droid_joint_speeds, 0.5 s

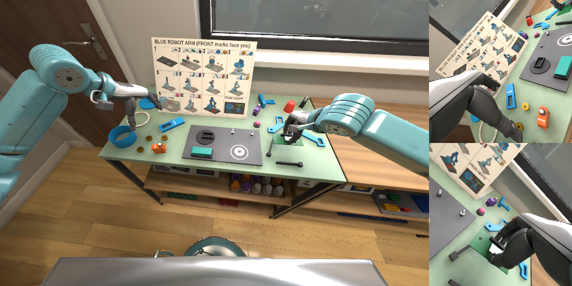R joints 60 60 -54 126 40 -84 64, 503 -266 874, 0 0 -100, 99 -11 0, 31, tips 15 22 124, 22 67 126, 4 68 125. L joints 60 49 -34 114 63 -84 15, 531 230 941, -1 0 -100, -86 50 1, 96, tips 15 12 123, 21 -106 124, 4 -106 125. Torso joints 229. Base. Camera 174 0 1274, 59 0 -80, 1 -100 0

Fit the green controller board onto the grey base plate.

[0.34, -0.90, -0.21, -0.52, -0.21, -0.39, 0.08, 0.83, 0.003, -0.001, 0.000, 0.000, 0.000, 0.000, 0.000, 0.000, 0.000, 0.00, 0.00, 0.00, 0.00, 0.00, 0.00, 0.00, 0.00, 0.000, 0.000, 0.000, 0.000, 0.000, 0.000, 0.000, 0.000, 0.000, 0.000, 0.000, 0.000, 0.000]
